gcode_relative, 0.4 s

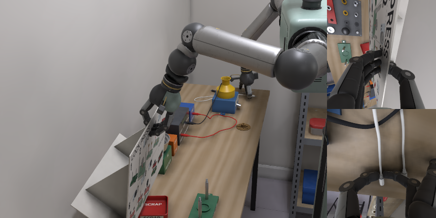R 214 -664 3, -10 -3 -99, 16 -99 2, 5, tips 0 -13 129, 23 103 129, 0 10 131, -23 103 129. L 550 418 400, 41 -5 -91, 90 -11 41, 0, tips 0 9 144, 23 -7 146, 0 -7 146, -23 -7 146. Base. Camera 336 1607 1056, 13 -89 -44, -99 -13 -4

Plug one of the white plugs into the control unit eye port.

T1 G91 G1 X0.0 Y0.1 Z-1.3 A0.0 B0.0 C0.0 S0.3
T1 M100 (thumb) 0.0 0.7 -1.4
T1 M100 (index) 0.0 -6.0 4.6
T1 M100 (middle) 0.0 -1.4 -2.4
T1 M100 (ring) 0.0 -5.9 4.4
T2 G91 G1 X-0.2 Y0.4 Z0.0
